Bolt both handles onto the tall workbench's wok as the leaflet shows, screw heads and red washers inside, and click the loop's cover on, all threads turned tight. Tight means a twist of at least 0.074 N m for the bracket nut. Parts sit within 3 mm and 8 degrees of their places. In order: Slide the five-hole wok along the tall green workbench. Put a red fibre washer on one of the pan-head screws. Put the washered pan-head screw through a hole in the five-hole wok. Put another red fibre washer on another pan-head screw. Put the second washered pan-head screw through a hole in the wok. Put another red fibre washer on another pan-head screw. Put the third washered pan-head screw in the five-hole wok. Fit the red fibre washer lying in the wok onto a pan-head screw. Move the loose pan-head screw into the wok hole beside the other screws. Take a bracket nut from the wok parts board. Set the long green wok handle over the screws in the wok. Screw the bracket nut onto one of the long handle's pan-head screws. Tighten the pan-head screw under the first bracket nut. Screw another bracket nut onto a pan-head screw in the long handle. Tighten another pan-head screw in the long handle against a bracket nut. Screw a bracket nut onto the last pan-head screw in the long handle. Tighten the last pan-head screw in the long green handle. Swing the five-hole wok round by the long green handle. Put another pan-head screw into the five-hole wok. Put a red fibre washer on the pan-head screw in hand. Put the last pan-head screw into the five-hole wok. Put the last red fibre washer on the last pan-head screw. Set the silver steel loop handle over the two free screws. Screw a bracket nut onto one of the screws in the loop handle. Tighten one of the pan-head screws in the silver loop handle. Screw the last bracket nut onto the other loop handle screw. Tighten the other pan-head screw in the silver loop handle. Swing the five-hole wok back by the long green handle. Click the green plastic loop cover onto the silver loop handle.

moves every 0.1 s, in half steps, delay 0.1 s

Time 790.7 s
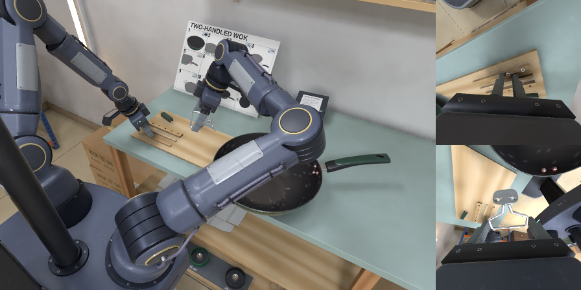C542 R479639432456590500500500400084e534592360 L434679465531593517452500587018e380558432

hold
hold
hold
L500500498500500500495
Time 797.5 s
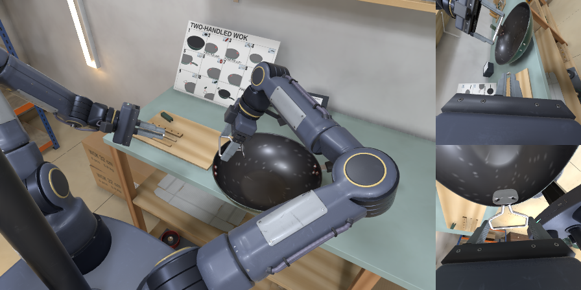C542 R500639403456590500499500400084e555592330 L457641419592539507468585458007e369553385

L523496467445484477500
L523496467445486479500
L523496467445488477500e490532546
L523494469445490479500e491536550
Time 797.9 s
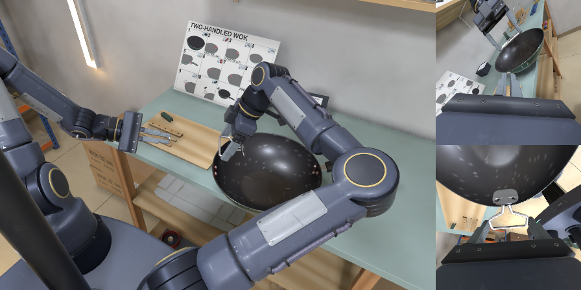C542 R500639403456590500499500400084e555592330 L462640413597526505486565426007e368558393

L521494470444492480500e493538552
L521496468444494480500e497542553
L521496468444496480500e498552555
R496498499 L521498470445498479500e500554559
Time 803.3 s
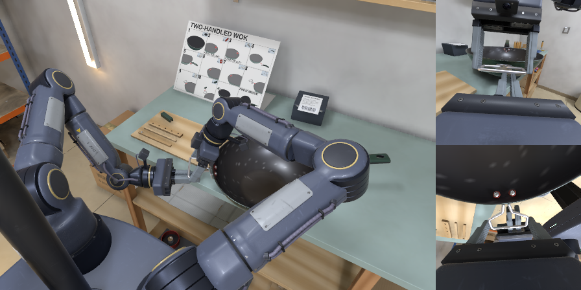C542 R478663405456590500500500400084e552599344 L483668402600501501501500400007e379613435

R502498498
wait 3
R500498498
R502496498
hold
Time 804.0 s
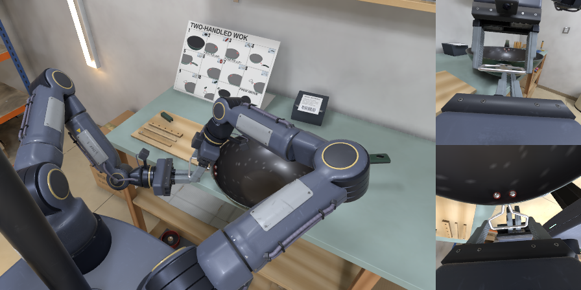C542 R478662405456590500500500400084e552599344 L483668402600501501501500400007e379613435

hold
hold
R502500498
hold
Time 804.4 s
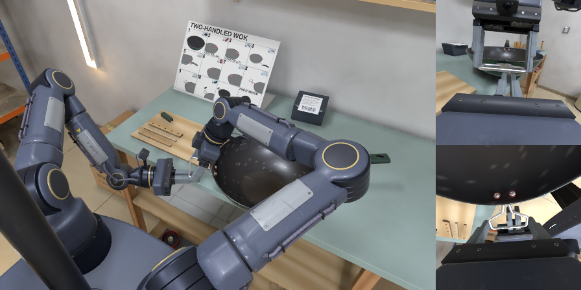C542 R478662405456590500500500400084e552599343 L483668402600501501501500400007e379613435

hold
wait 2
R500498500
R502496500
R504496499
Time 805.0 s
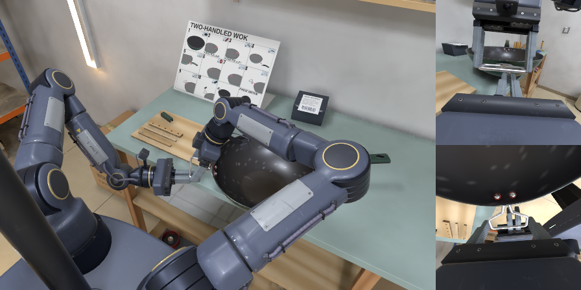C542 R479662405456590500500500400084e552599343 L483668402600501501501500400007e379613435

hold
R504498497
R504498497
hold
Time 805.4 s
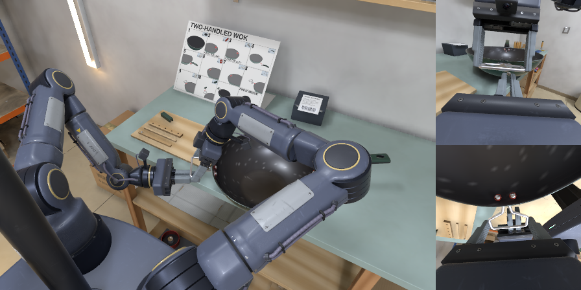C542 R479662405456590500500500400084e552599343 L483668402600501501501500400007e379613435

hold
hold
R500498498 L508500499
L518502499500500502500
L524502498
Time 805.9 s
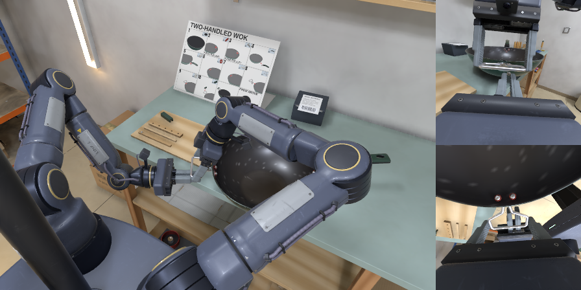C542 R480662405456590500500500400084e552599343 L484668402600501501501500400007e380613435

L526500497500500502500
R500498498 L524498498
L520496498
L514496498
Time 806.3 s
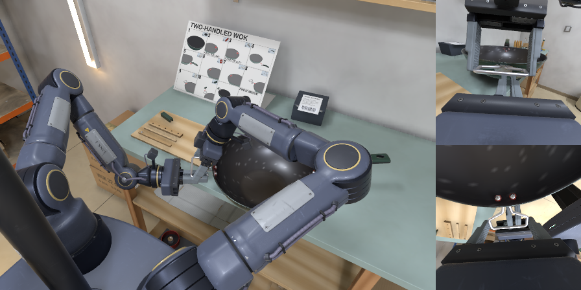C542 R480662405456590500500500400084e552599343 L489668402600502501501500400007e385614436

L510496498
hold
R500498498
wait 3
L500498498
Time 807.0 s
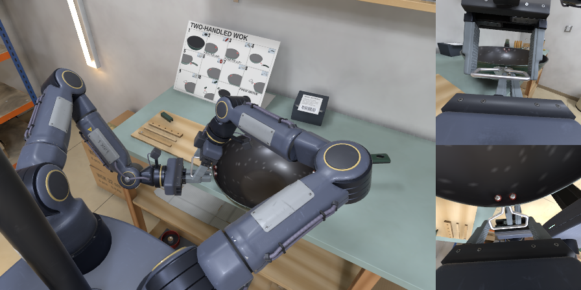C542 R480662405456590500500500400084e552599343 L491668402600502501501500400007e386614436

L502498498
hold
L502500500
hold
L502500498
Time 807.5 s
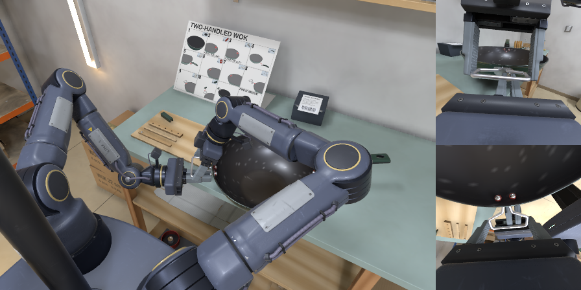C542 R480662405456590500500500400084e552599343 L491668402600502501501500400007e387614436

L501498496
hold
L501496496498502500500
L502498498488504500500
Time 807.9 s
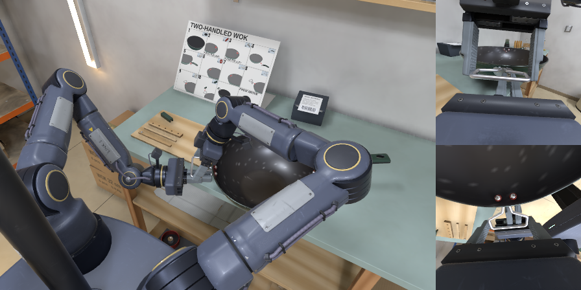C542 R480662405456590500500500400084e552599343 L492668402600502501501500400007e387614436

L502498498478508500500
L502498498471510499500e482508499
L502496498471510499500
L502498498476510500500
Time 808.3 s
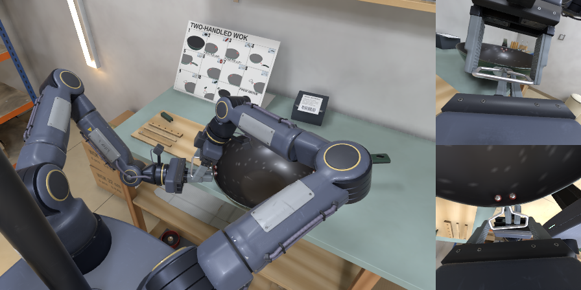C542 R480662405456590500500500400084e552599343 L492668402600502495495484401007e385614436

L502498498484508501500
L502498498492504499500
L500498498
hold
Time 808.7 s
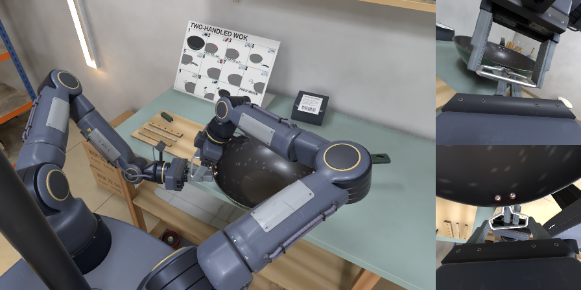C542 R480662405456590500500500400084e552599343 L493667402599501490490474404007e384614436

hold
hold
L502498498
hold
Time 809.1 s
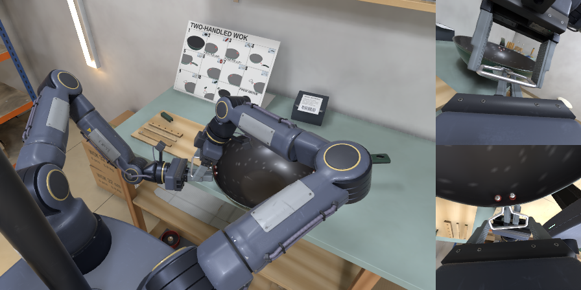C542 R480662405456590500500500400084e552599343 L492667402600501490491474404007e384614436

hold
hold
R500498498500500500526
hold
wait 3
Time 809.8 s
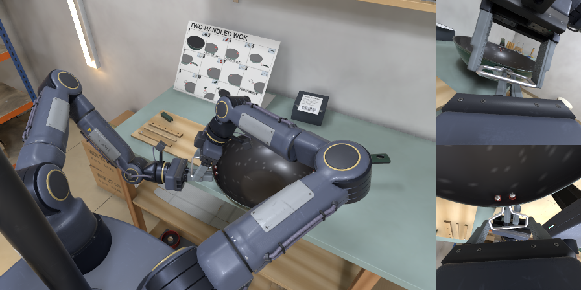C542 R480662405456590500500500400085e552599343 L493667402600501490491474404007e384614436

hold
hold
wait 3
R506486499
R514472498500500500460
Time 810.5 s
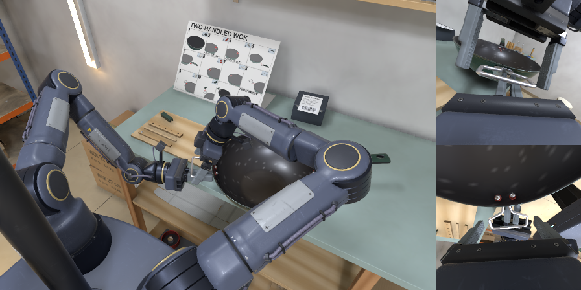C542 R480662405456590500500500400110e552599343 L493667402600501490491474404007e384614436

R520464496498504502460
R522464496493512505460
R521474494486524513500
R521486492479534518500
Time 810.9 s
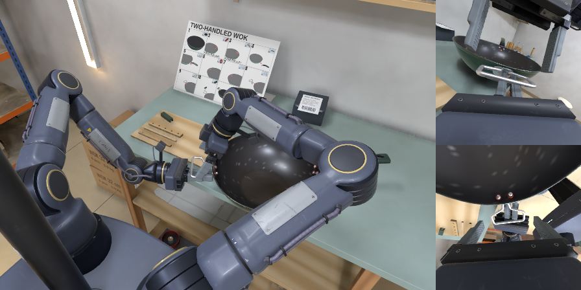C542 R484655405454589500494497400108e553597340 L493667402600501490491474404007e384614436

R521496490473542521460e520522476
R521498492470544524460e518524478
R521498490466544524460e518524478
R519498491465540522465e515518481
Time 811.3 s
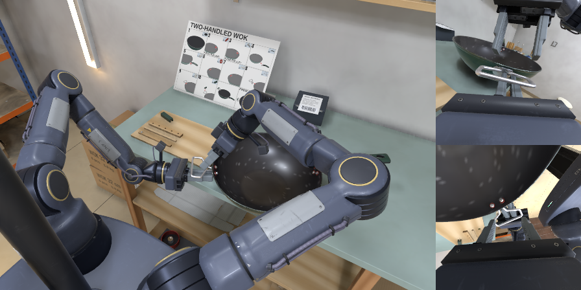C542 R488654404441581499468475409050e556600335 L493667401600501490491474404007e384615436

R519498491463540523500
R519500491461540523486
R519502493460538524500
R515506495460534524500
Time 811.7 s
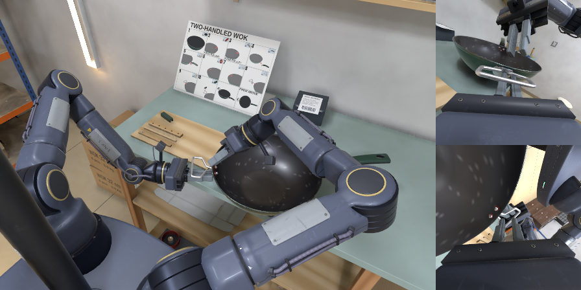C542 R492654402428570497451446431014e559603330 L493667401600501490491474404007e384614436

R514512498456534524500
R512514498455532522500
R512514498455530522500
R512514498453528523500
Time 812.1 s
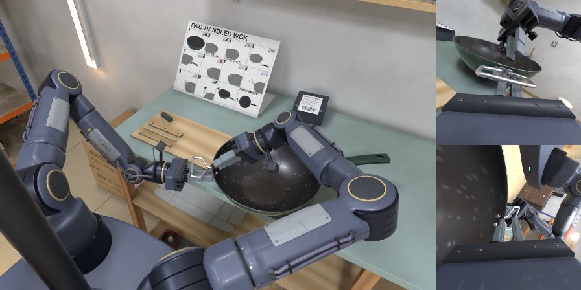C542 R495656402417556496449421465014e561607329 L493667401600501490491474404007e384614436

R512514498453524521500
R510514498453522521500e503532508
R508516499456518518500e503536508
R506518499466514514500e501528508
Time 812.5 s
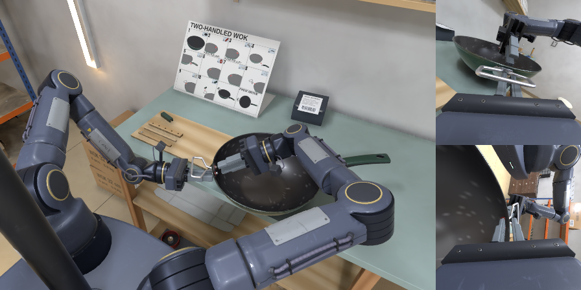C542 R498659402409541495459409502014e562612330 L493667401600501490491474404007e384614436

R502518498479508510500e501520504
R498512498491504504500
R497506496
R498502498500500500500
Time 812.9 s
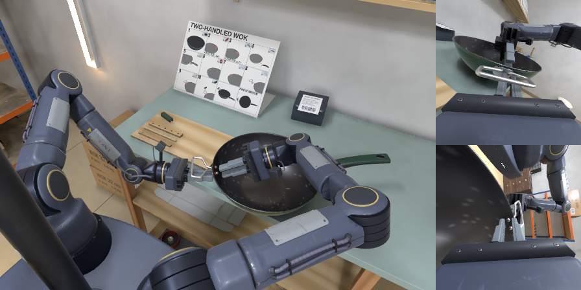C542 R498663402407535494465408517014e562617331 L493667401600501490491474404007e384615436

hold
hold
R494500499512496500500
R490502500522494500500
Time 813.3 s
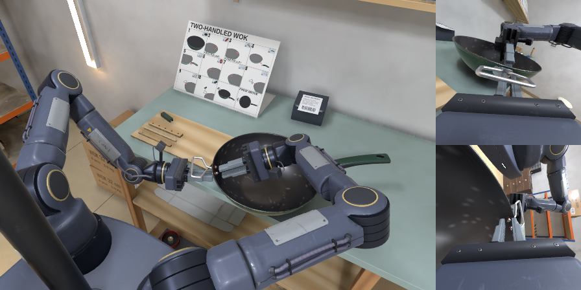C542 R498663402406535494465408517014e562617331 L493667401600501490491474404007e384614436

R487504498529492501500
R489504498529490501500
R489502498529490501500
R492500499525490502500
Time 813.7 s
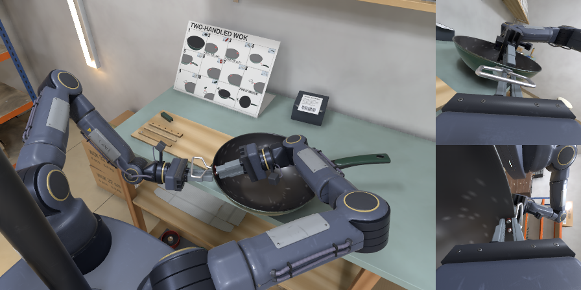C542 R496664402406535495465406496014e563620331 L493667401600501490491474404007e384614436

R494500499516494501500
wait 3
R500498498500500500492
hold
hold
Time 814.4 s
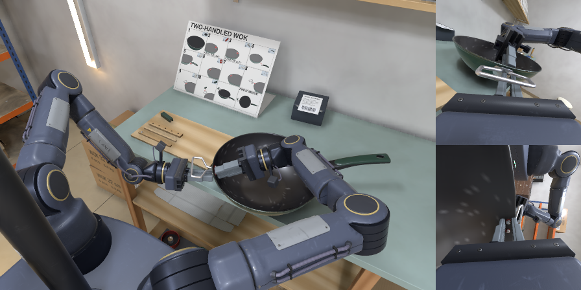C542 R495664402406535495466407486014e563622331 L493667401600501490491474404007e384614436

R500498498
hold
hold
R500498498475508498497
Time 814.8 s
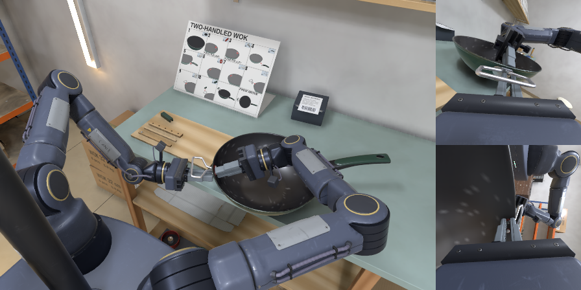C542 R495664402406535495466407486008e563622330 L493667401600501490491474404007e384614436

R498500498435524498500
R498500498402536495500e489456516
R498500498387542494500
R498498498387542494500
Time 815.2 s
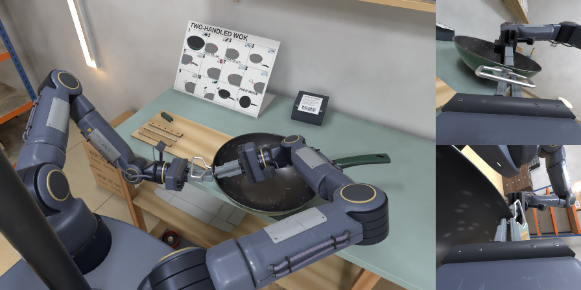C542 R495664402406535495466414537008e561616332 L493667401600501490491474404007e384614436

R498498498387542494500
R498498498389542495500
R500498498387542496500e478460522
R500498498387542496500
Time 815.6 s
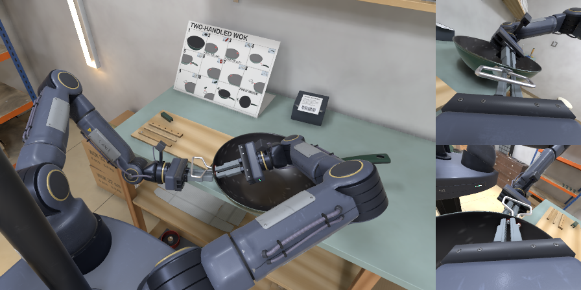C542 R495664402406535495484472595008e557605337 L493667402600501490491474404007e384614436

R500500498389542494500
R500500498387542494500
R500498498387542494500
R500498498387542496500e474474525
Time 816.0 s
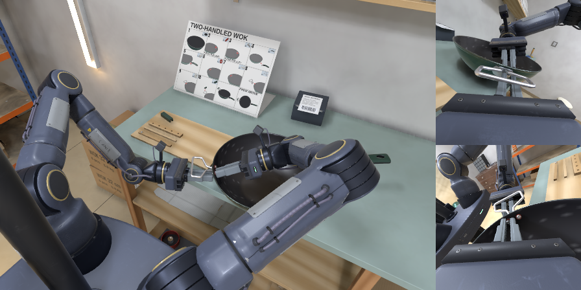C542 R495664402406535495513549586008e552597342 L493667402600501490491474404007e384614436

R498498498387542494500
R500500498387542494500
R500498498387542494500
R500498500412534496500
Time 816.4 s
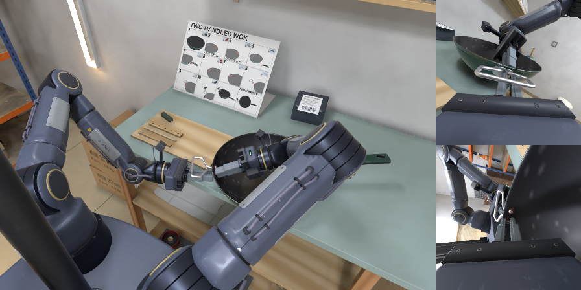C542 R495664402406535494533593518008e546591347 L493667402600501490491474404007e384614436

R500498500455518498500
hold
R500500498
hold
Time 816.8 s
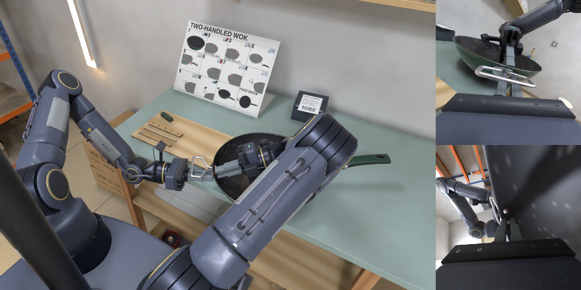C542 R495664402406535495535593486008e542589349 L493667402600501490491474404007e384614436

R500500498502498500505 L502498498500500500500
hold
hold
hold
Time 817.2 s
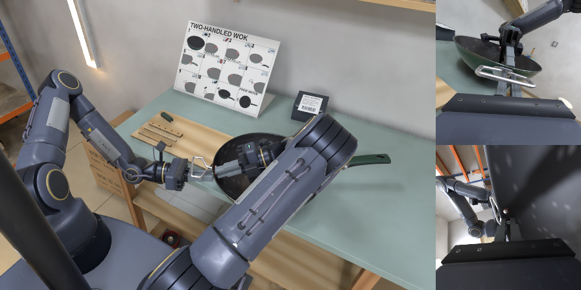C542 R495664402406535494535593487009e542589349 L493667402600501490491474404007e384615436

L500498498
hold
R500498498520494500500
R500498498557480502500e520514484
